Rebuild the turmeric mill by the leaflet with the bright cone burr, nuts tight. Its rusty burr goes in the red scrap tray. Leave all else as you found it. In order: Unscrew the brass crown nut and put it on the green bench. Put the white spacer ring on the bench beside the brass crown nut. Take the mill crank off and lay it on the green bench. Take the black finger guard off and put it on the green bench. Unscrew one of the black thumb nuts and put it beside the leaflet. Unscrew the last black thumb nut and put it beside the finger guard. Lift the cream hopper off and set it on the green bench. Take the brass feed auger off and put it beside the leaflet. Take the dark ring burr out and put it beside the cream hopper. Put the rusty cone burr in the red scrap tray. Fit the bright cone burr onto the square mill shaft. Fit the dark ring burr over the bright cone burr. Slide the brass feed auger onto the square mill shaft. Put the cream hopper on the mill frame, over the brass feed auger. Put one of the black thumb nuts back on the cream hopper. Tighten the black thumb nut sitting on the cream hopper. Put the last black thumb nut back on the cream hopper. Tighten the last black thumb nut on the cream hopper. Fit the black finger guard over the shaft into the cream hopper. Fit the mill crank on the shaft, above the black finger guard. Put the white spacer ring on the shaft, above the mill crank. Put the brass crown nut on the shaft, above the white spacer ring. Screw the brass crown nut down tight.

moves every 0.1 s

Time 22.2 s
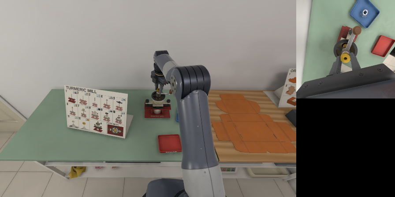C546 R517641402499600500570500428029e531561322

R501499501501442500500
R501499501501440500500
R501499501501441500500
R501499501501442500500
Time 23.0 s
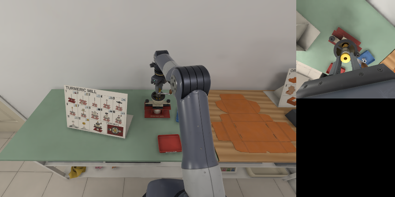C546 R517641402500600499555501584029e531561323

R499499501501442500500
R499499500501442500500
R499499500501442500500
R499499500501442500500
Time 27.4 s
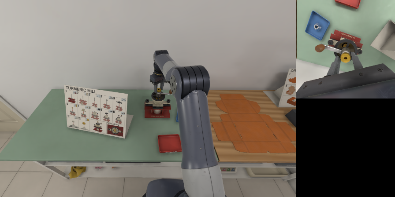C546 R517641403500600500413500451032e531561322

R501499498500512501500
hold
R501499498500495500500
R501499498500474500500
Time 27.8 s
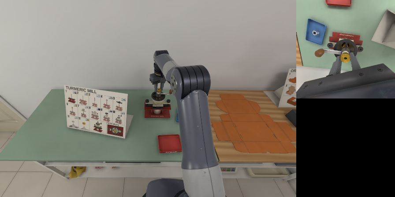C546 R517641403499600500409500458029e531561322

R501499498500453500500
R501498498500444500500
R502498499500442500500
R502498499500441499500
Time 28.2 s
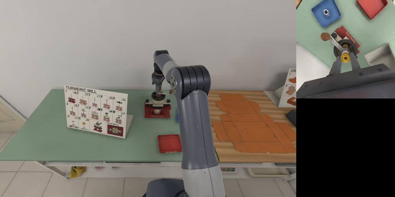C546 R517641403499600500467500406029e531561322

R502498499501442499500
R502498500501442500500
R502498500500441500500
R502498500501441500500
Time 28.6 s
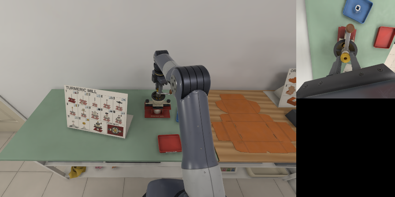C546 R517641402499600499552500415029e531561323

R502499501501442500500
R502499501501441500500
R501499501501442500500
R501499501501441500500
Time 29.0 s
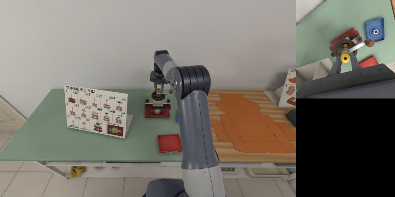C546 R517641402499600499599501486029e531561323

R501499501501440500500
R500499501501441500500
R500499501501441500500
R500499501501441500500
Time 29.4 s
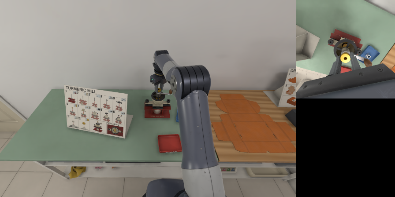C546 R517641402500600499580501560029e531561323

R499498501501442500500
R499498501501442500500
R499498500501442501500
R499498500501441500500
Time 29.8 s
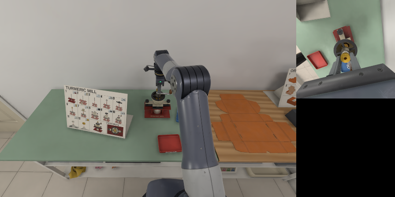C546 R518641402500600500493500600029e531561322

R499498500501441500500
R499498499501440500500
R499498499500441500500
R499498499500441500500
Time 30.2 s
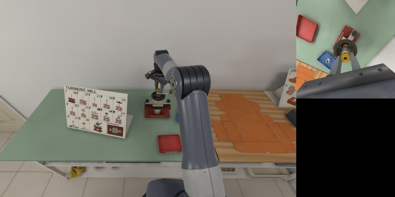C546 R518641403500600500424500565029e531561322

R499498498500445501500
R500499498500467500500
R500499498500489500500
hold
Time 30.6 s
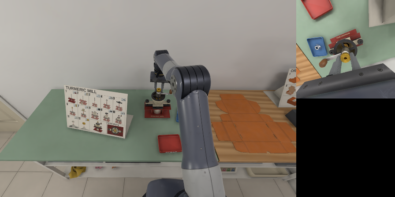C546 R517641403500600500400500507029e531560322

hold
R500499498500500500510
R500499498500500500509
hold
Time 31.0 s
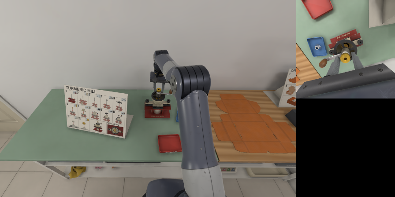C546 R517641403500600500400500507038e531560322

hold
R501499499500505501500
R501499499500525501500
R501499499500547500500
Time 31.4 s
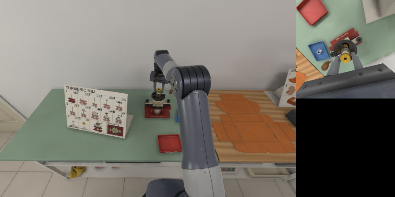C546 R517641403499600500406499533038e531560322

R501499499500556500500
R501499499500557500500
R501499499500559500500
R500499498500559501500
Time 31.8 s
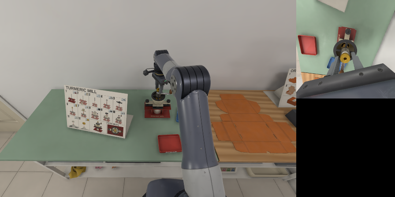C546 R517641403500600500465500594038e531561322

R500499498500559501500
R501498499500559500500
R501499499500558500500
R501499499500557501500
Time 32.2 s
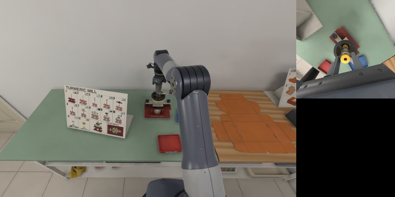C546 R517641403500600500542500591038e531560322

R501499499500558501500
R501499498500559500500
R500499498500559500500
R500499499500559501500
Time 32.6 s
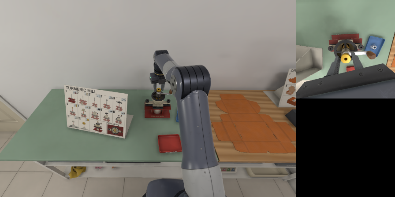C546 R517641403499600500599500514038e531560322

R501499499500558501500
R501499499500559500500
R501499499500559500500
R501499499500559501500
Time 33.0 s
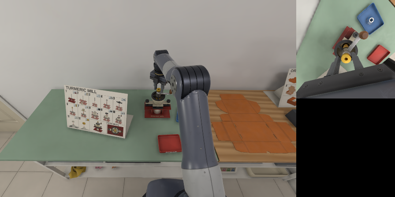C546 R517641403500600500573500431038e531561322

R501499498500558501500
R501499498500558500500
R500499499500558500500
R500499499500558501500
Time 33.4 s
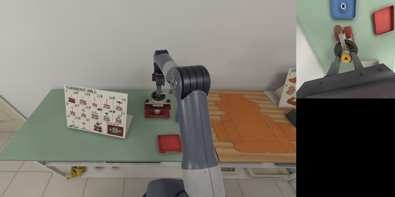C546 R517641403500600500503500400038e531561322

R501499499500558501500
R501499499500557500500
R501499498500559500500
R501499498500554500477
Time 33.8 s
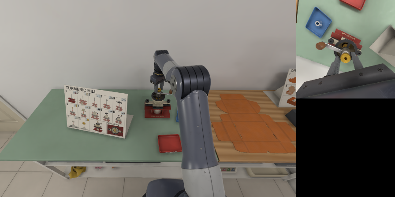C546 R517641403499600500418499443037e531561322

R501498499500534500500
hold
R501499499501502500500
R501499499501496500500
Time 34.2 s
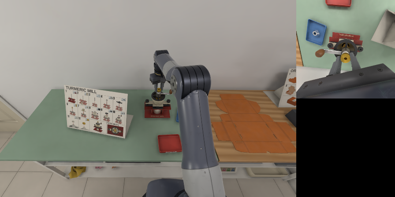C546 R517641403499600500409499459029e531560322

R501499499500475500500
R501499499500453500500
R501499499500444500500
R501499499500442499500
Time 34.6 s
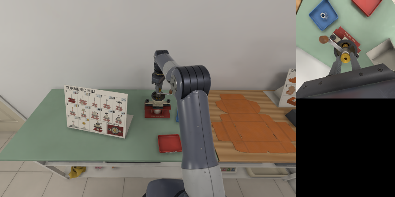C546 R517641403499600500456499410029e531561322

R501499499501441499500
R501499500501442500500
R501499500501441500500
R501499500501441500500
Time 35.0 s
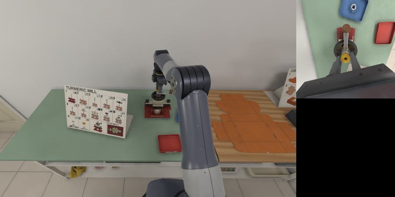C546 R517641403499600500542500409029e531561322

R501499500501441500500
R501499500501441500500
R501499500501441500500
R501499500501441500500
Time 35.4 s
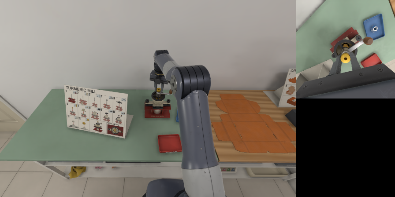C546 R517641402499600500597501476029e531561322

R501499500501442500500
R500499500501441500500
R500499500501442500500
R500499500501441500500
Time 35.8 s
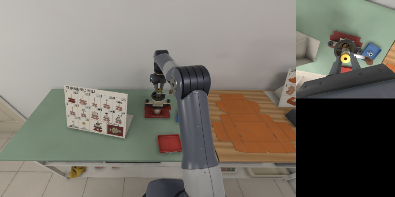C546 R517640402499600500580501560029e531561322

R500499500501442500500
R500499500501441500500
R500499500501442500500
R500499500501441500500
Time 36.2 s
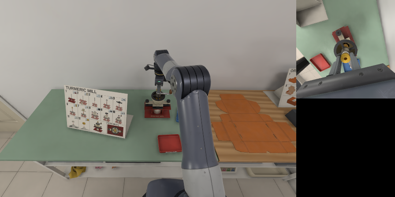C546 R517640403500600500504500600029e531561322

R500499500501441500500
R500499500501441500500
R500499500501442500500
R500499500501441500500
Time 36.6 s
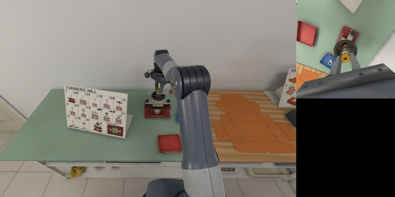C546 R517640403500600500424500565029e531561322

R500499499501442500500
R500499499501445500500
R500499499500466500500
hold
